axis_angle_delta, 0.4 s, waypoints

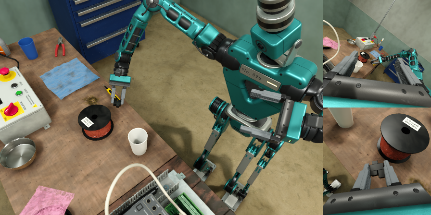R 389 -495 66, 62 37 -70, 69 -68 25, 34. L 371 76 449, 30 -95 -7, -87 -30 38, 94. Camera 836 173 964, -48 -42 -77, -66 75 0

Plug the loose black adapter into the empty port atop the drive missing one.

right position: -2.4 6.3 2.7; rotation: -0.99 -0.11 0.07 26.6; gripper: 0.0
left position: 0.0 0.0 0.0; rotation: 0.64 0.31 0.70 0.1
